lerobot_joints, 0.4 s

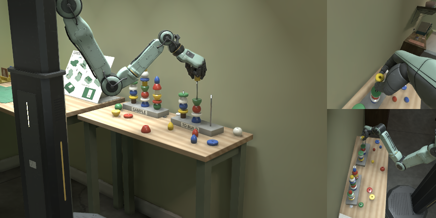R joints 40 20 115 -5 -92 44, 558 -377 275, 42 10 -90, 22 -97 -1, 14, tips 20 31 148, 22 75 150, 8 54 75, -13 52 68. Torso joints 677. Camera -1238 -1545 738, 76 59 -28, 61 -79 0
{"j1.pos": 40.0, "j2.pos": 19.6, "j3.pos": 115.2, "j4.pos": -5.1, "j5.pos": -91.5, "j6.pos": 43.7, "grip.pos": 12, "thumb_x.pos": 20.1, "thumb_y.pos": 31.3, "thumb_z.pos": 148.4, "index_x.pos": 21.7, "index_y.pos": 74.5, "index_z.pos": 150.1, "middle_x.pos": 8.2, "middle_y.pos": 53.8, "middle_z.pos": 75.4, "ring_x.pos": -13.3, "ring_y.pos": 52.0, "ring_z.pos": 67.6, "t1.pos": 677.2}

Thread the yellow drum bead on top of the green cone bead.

{"j1.pos": 40.0, "j2.pos": 16.3, "j3.pos": 112.1, "j4.pos": -5.1, "j5.pos": -85.1, "j6.pos": 44.3, "grip.pos": 0, "thumb_x.pos": 22.9, "thumb_y.pos": 48.4, "thumb_z.pos": 144.3, "index_x.pos": 23.9, "index_y.pos": 58.7, "index_z.pos": 144.8, "middle_x.pos": 8.2, "middle_y.pos": 53.4, "middle_z.pos": 76.1, "ring_x.pos": -13.3, "ring_y.pos": 52.1, "ring_z.pos": 67.6, "t1.pos": 677.2}
